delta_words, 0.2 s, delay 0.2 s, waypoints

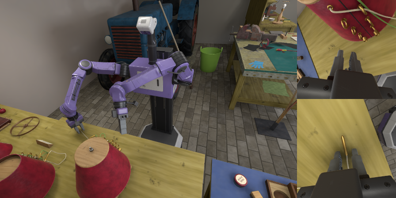R -550 775 698, 0 100 0, 64 0 76, 26. L -177 579 498, 3 83 -56, -43 51 74, 17. Base. Camera 787, -5 61 79, 100 8 0

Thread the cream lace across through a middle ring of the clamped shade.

R right 0 tipaway 0 close 26 L right 13 down 17 near 4 tipaway 15 ccw 23 tipleft 16 B500500500
